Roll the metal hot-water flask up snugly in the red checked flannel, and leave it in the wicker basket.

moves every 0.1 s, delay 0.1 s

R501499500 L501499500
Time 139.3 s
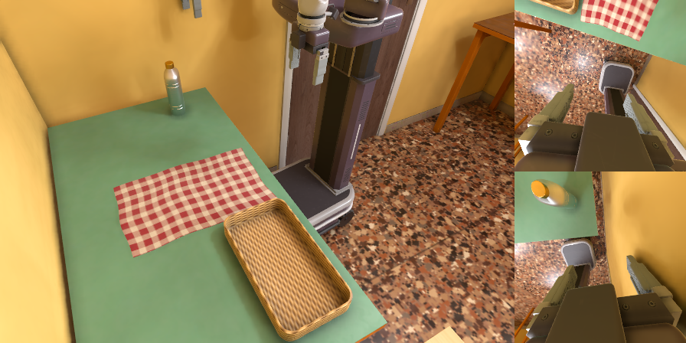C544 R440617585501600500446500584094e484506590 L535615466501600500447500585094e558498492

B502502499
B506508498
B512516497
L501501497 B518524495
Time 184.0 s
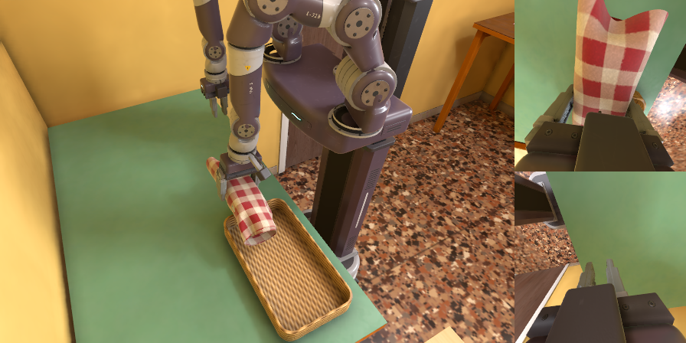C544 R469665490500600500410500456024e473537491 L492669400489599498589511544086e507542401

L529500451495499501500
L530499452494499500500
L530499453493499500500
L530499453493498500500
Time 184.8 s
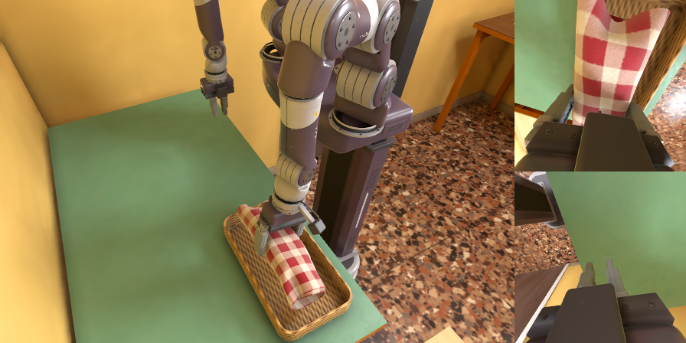C544 R470664490500600501410500456024e473537491 L513670364487598487588518545086e523544376

L500497502
L501497501499500500500
hold
hold
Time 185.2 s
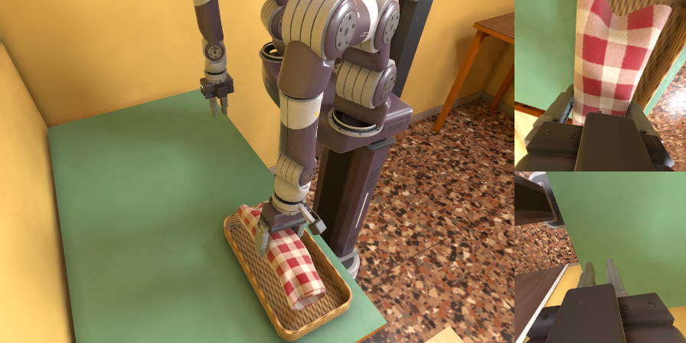C544 R469665490500600501410500456024e473537491 L513670364487598486588518545086e523544376

hold
L499512502
L499526502500499500500
L502528502501499499500
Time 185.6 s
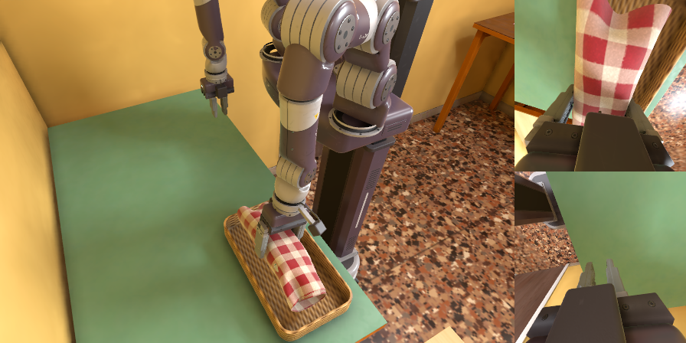C544 R470665490500600500410500456024e473537491 L513675365487598486588518545086e520551373

L505523504503499498500
L509516506504500496500
L513510509506500494500
L514506510506500494500
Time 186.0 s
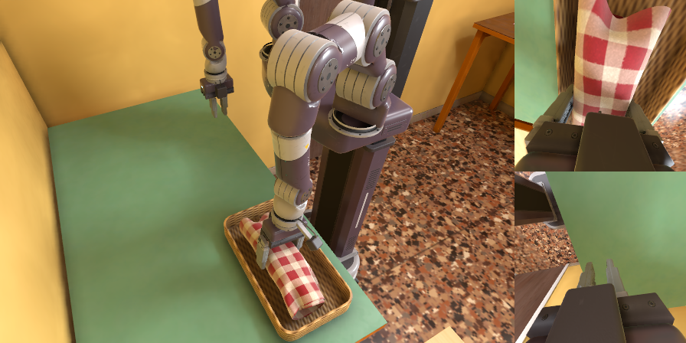C544 R469665490500600501410500456024e473537491 L515685366492599492588511546086e518559369

L513504508505500495500
L510503506504500496500
L507502505503500498500
L505502504501500499500
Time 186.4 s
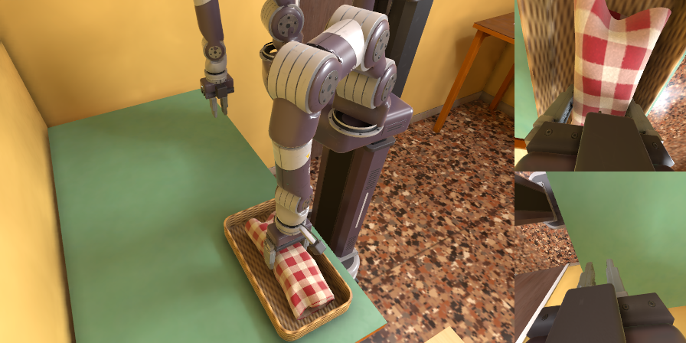C544 R469665490500600501410500456024e473537491 L520689369500600500588500547086e518562366

L502502502
hold
hold
hold
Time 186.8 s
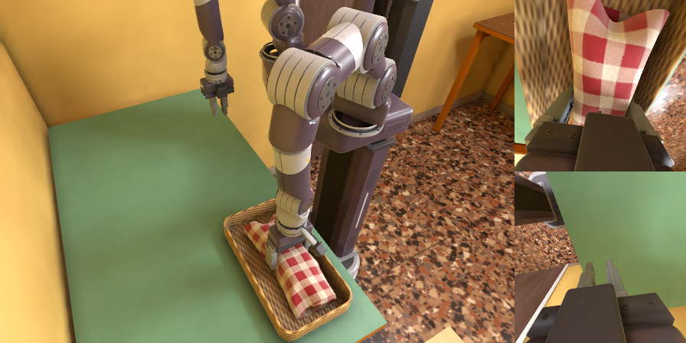C544 R469665490500600501410500456024e473537491 L521690369500600500588500547086e518563366

L501497501501500500510
L501499501
L501498501
L501496501
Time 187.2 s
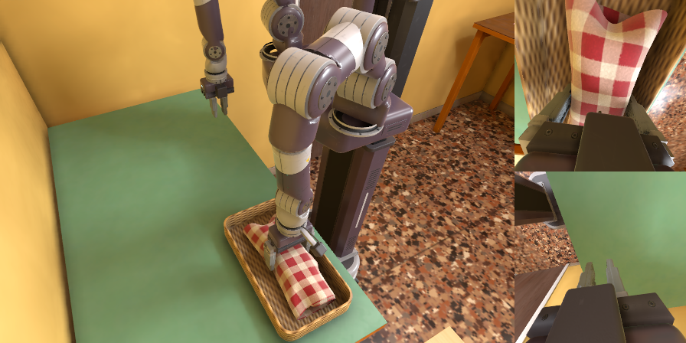C544 R470665490500600501410500456024e473538491 L521690370500600501588499547094e518563366

L501487500
L500477500
L501472501
L502470502
